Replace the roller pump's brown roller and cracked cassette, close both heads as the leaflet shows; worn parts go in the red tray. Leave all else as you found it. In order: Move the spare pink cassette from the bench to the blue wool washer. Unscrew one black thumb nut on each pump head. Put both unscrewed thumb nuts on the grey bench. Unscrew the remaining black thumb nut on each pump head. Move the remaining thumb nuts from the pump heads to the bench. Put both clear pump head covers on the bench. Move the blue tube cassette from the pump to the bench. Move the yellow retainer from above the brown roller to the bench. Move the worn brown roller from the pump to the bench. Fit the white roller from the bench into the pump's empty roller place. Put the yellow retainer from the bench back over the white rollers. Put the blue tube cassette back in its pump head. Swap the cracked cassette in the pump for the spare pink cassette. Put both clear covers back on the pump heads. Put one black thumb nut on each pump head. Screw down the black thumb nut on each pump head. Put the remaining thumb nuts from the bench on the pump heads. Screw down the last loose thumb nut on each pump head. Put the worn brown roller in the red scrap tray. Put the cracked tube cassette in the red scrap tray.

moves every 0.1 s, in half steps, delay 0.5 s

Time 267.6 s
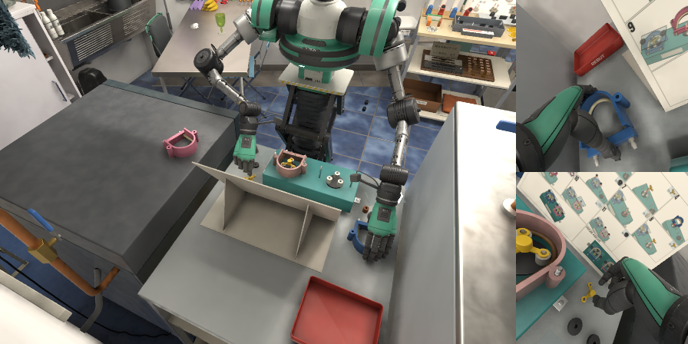C548 R488699435500600500483500401011t515528624i515565626m506544574r491540566l479539559e445642531 L580708367500600500532501595096t515517621i521386620m504393625r488393621l472396602e626660466

R500504500 L500498500t500483504i500508503m500505501
R500520500 L500492500m500507501r500499500
R498536499 L500484500i500508503m500510501r500501500
R498540499 L500476500r500501500
R498532499 L500472500
R499518502 L500480500
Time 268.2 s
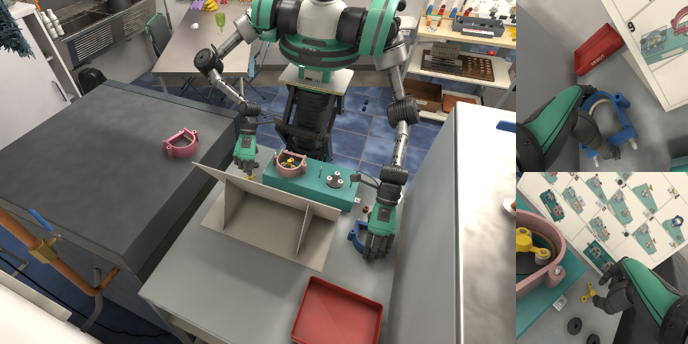C548 R488699435500600500483500401011t515528624i515565626m506544574r491540566l479539559e445642531 L580708367500600499532501595096t515514622i521389620m504396625r488397621l472398603e626660466

hold
hold
hold
Rt500505500i500494500
hold
